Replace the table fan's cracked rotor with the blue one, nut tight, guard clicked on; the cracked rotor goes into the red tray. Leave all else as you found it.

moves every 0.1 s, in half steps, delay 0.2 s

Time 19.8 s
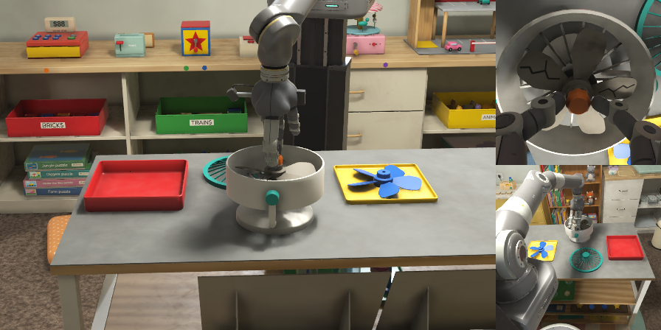C522 R514644627501600505520495598032t500471676i530622660m500527678r470622660e548549712

Rt500504499m500496499
Rt500513495i500500499m500481493r500500499
Rt500522490i500496503m500467485r500496503
Rt500526488i500494505m500461481r500493505
Ri500494504m500462481r500494504
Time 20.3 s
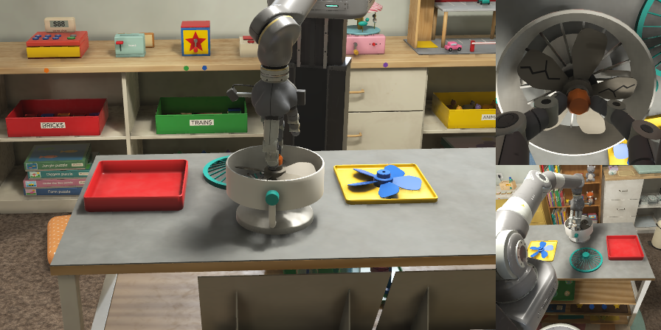C522 R514644627501600505520495598026t500475676i530619662m500524678r470619662e548549712

R500500500500480500500t500526489i500496503m500461481r500497502
R500500500500454500500i500496503r500499500
R500500500500428500500i500494504
R501500502500408500500i500497502r500502498
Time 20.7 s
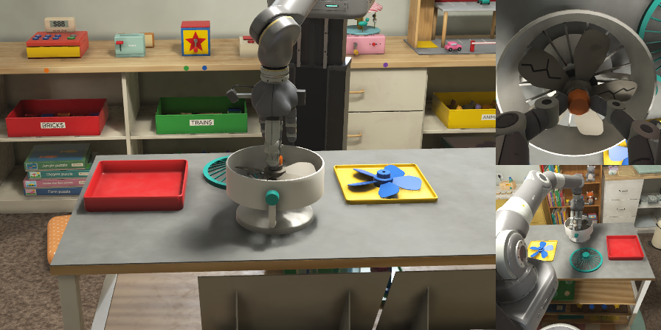C522 R514645627501600505514495599024t500476676i530612668m500524677r470607671e547549712

R501500502500400500500
R498500501500398500500i500499501
R498500501500398500500
R498500501500398500500
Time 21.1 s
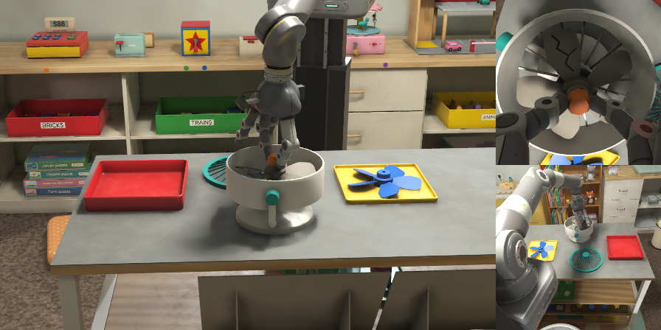C522 R514645627497600505443494582024t500476676i530608670m500523677r470602674e548546713

R498500501500400500500i500501499
R498498501500400500500
R497500502500400500500i500500499
R497500502500400500500i500497502
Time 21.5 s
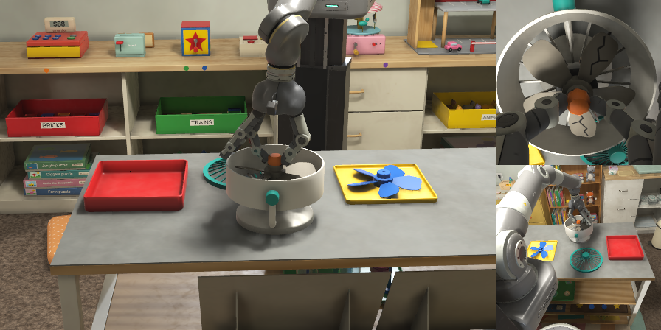C522 R514645627495600501402494518024t500476676i530607671m500523677r470602674e547540713

R497498502500398500500i500494503e486472504
R496500500500398500500
R496500500500400500500
R496498500500400500500i500496502
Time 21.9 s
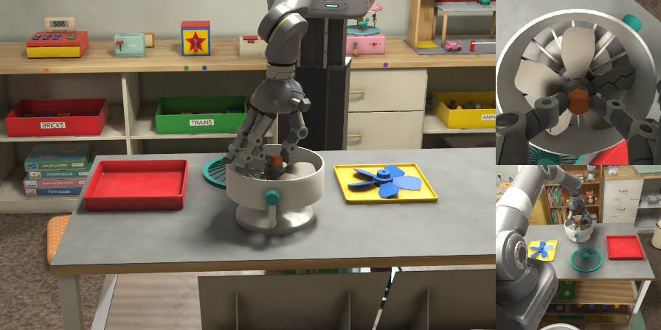C522 R515645627495600497418495443024t500476676i530603673m500523677r470602674e545534714

R496498500500400500500
R496500500500400500500i500496502
R496500498500400500500
R496498498500400500500
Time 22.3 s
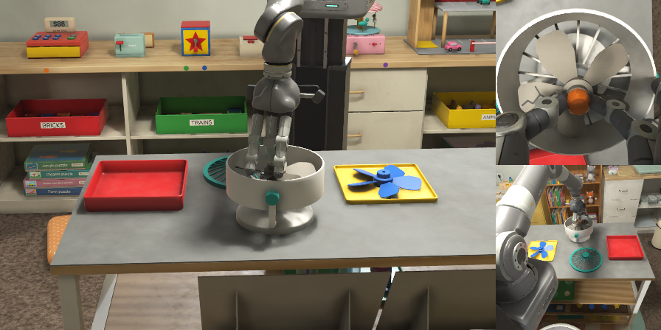C522 R514644628499600495482495402024t500476676i530598675m500523677r470602674e538530716

R496498498502400499500
R496498498502402499500
R496498498499404498500i500498500
R496498498499406498500
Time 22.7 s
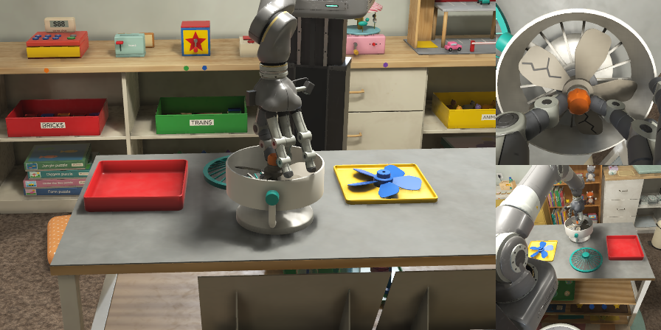C522 R514644628503600496556495417024t500476676i530597676m500523677r470602674e531531717

R498498497500406500500
R499498498500404500500
R499498498500412500500
R499500498500430500500
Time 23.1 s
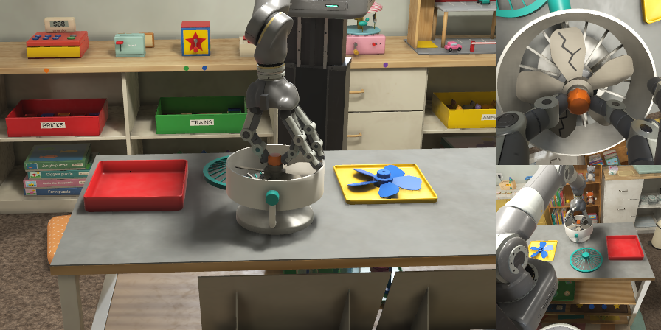C522 R514644628505600499594495467024t500476676i530594676m500523677r470602674e525534717

R499498498500454500500
R499498498500480500500
hold
hold
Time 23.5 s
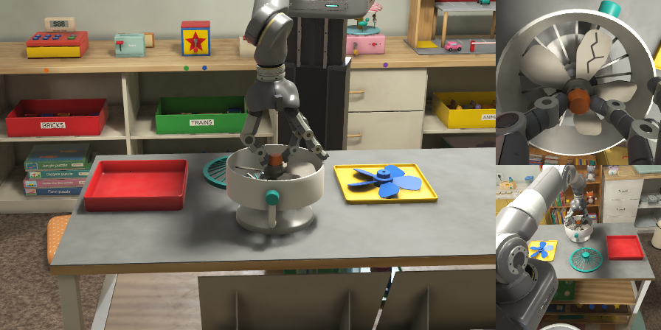C522 R514644627505600502597495523024t500476676i530595676m500523677r470602674e523538717

Rt500520492m500470487r500505497
Rt500507498m500489497r500502499
Rt500499500m500501500r500500501
Rt500498500m500502500
Rt500497500m500502500
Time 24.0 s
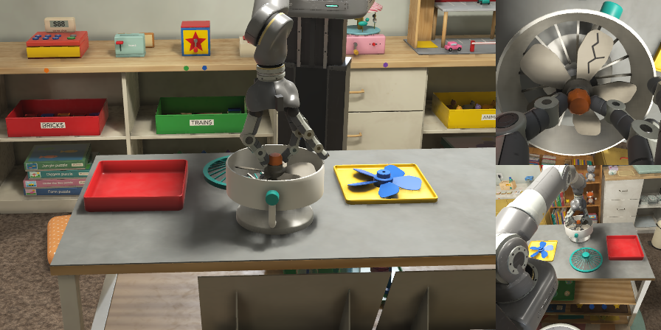C522 R514644627505600502597495523024t500476676i530595676m500523678r470603674e523538717

R500502500500500500500t500496499m500503499r500499501
Rt500493500i500514493m500506500r500512493
Ri500520489m500505500r500513492
Rm500502500r500517487
